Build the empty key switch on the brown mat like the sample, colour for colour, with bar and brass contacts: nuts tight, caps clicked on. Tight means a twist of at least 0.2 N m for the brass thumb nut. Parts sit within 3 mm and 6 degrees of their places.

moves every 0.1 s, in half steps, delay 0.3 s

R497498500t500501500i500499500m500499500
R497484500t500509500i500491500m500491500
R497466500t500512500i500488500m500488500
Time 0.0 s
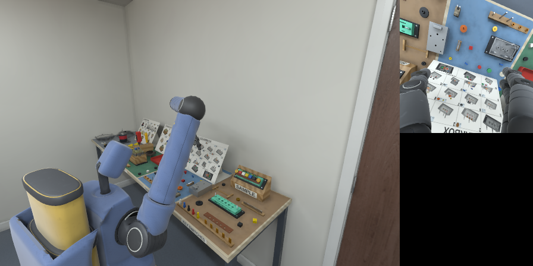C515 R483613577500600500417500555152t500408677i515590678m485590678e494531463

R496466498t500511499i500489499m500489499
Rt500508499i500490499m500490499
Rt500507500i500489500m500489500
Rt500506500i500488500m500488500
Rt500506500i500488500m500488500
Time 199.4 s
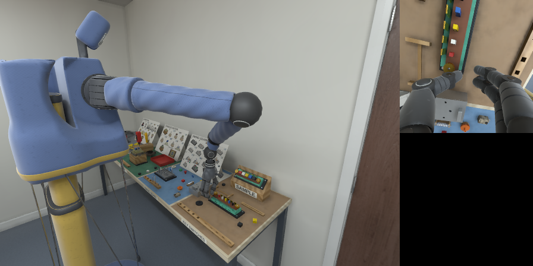C515 R518665507500600500436500423022t500481674i515525678m485526678e539524417

R545498491t500479506
R533504483t500486503
R518494487t500497500
R482476492t500507498e497490487
R451468489t500510498e497484484
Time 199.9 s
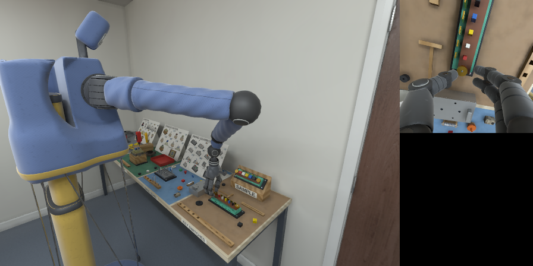C515 R525665510500600500436500423036t500467678i515525678m485526678e540523418

R453486472
R471508457t500505499
R485518468t500502500
R491520489t500502500
R498510513
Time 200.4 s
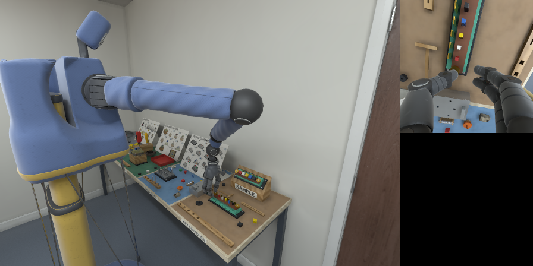C515 R521661505500600500436500423032t500471677i515525678m485526678e538521413

R500500521
R495496525
R493496529t500495501
R500496531t500492502
R512498529t500491502
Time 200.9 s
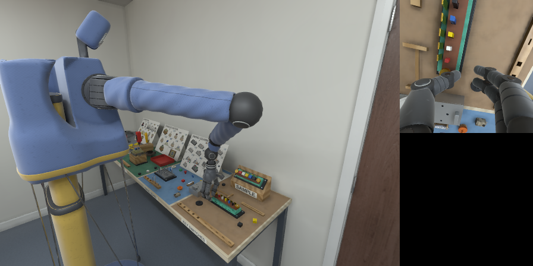C515 R519665503500600500436500423025t500477675i515526678m485526678e538523412

R522498523t500488503
R533496517t500484505
R541496505t500480506
R545498491t500478506
R535504483t500484504
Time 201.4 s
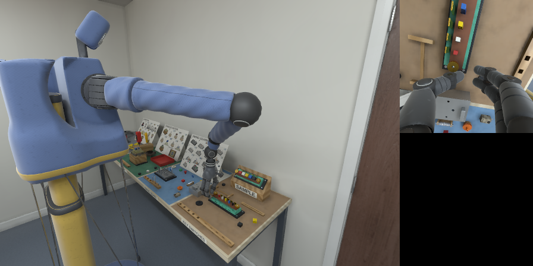C515 R519665509499600500436499423019t500484672i515526678m485526678e540524419

R521494487t500495501e498488489
R484476490t500507499e498484489
R451466489t500510498e495492478
R451484471t500509498e489502465
R469508455t500505499e485506455
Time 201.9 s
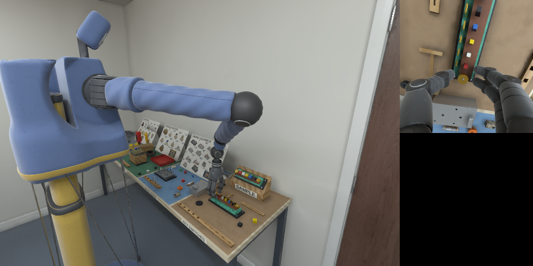C515 R528665508499600500436500423041t500462679i515526678m485526678e539522416

R486512465
hold
hold
hold
hold
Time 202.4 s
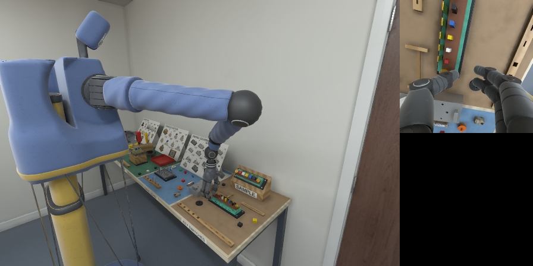C515 R519663501500600500436500423030t500472677i515526678m485526678e537522409

hold
hold
R496498498
hold
hold
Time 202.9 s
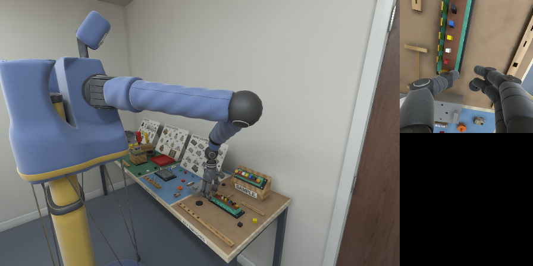C515 R519663501500600500436500423030t500473677i515526678m485526678e537522409

hold
R495504504
R495510510
R496508514
R497500518
